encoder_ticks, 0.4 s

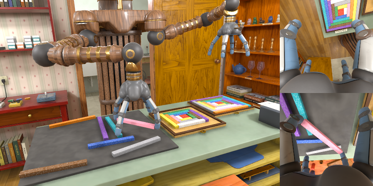R joints 35 83 -90 94 83 -91 18, 718 -129 76, 0 0 -100, 76 66 -1, 181, tips 0 -103 179, 127 0 172, 0 98 179, -126 0 171. L joints 97 103 -76 117 108 -96 148, 465 553 297, 0 0 -100, 57 -82 0, 195, tips 0 110 179, 110 0 179, 0 -110 179, -110 0 179. Torso joints 318. Camera 1461 -349 418, -91 30 -27, 32 95 -4
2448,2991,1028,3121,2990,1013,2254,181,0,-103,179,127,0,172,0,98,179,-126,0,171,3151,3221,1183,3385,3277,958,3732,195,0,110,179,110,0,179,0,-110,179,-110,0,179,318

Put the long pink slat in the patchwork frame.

2317,2997,1032,3038,2993,1023,2109,166,0,-98,180,126,0,172,0,92,180,-127,0,171,3151,3221,1184,3385,3278,958,3732,195,0,110,179,110,0,179,0,-110,179,-110,0,179,318
